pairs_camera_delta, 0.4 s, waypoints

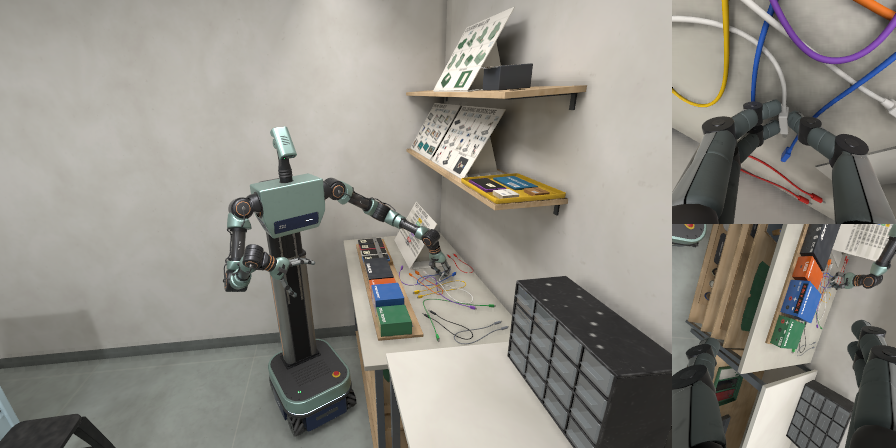R -138 219 1420, 72 42 55, 46 -88 8, 126, tips 0 -75 146, 12 74 147, -12 74 147. L 574 268 1884, 37 84 40, -69 -3 72, 4, tips 0 11 145, 12 -10 146, -12 -10 147. Base. Camera 1800, -8 -93 -35

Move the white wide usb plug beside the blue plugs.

R: position x=+0 y=+0 z=+0 | L: position x=+0 y=+1 z=+1 rotation rx=-0.1 ry=+0.0 rz=+0.0 grip=+14 thumb thumb_x=+0 thumb_y=+8 thumb_z=+1 index index_x=+0 index_y=-6 index_z=+0 middle middle_x=+0 middle_y=-6 middle_z=+0 | base forward=+0 left=+0 turn_left=+0.0
